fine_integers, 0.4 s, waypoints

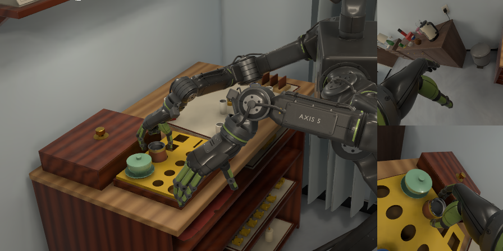R 591 -25 880, 0 -2 -100, 100 5 -1, 68, tips 15 5 125, 24 88 126, 6 88 126, -10 41 61, -22 40 55. L 341 489 1097, 0 0 -100, -92 -38 0, 96, tips 15 12 123, 21 -106 124, 4 -106 125, -13 -107 122, -28 -104 102. Base. Camera 185 1368 1750, 18 -86 -49, -98 -18 -6
59064,-2515,88022,21628,22677,-240,6845,1493,474,12456,2355,8826,12553,592,8812,12574,-991,4091,6059,-2173,3990,5506,34138,48948,109680,26120,-17439,10,9600,1505,1199,12309,2110,-10566,12424,396,-10620,12530,-1254,-10691,12154,-2814,-10440,10220,0,0,0

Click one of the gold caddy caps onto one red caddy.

58373,-4282,91648,21628,22675,-235,5868,1494,964,12457,2342,8359,12554,592,8292,12576,-985,3978,6642,-2073,3890,5906,34126,48983,109668,26062,-17575,-19,9600,1501,1195,12310,2112,-10563,12425,394,-10616,12531,-1257,-10692,12153,-2816,-10438,10222,-13,-43,-2
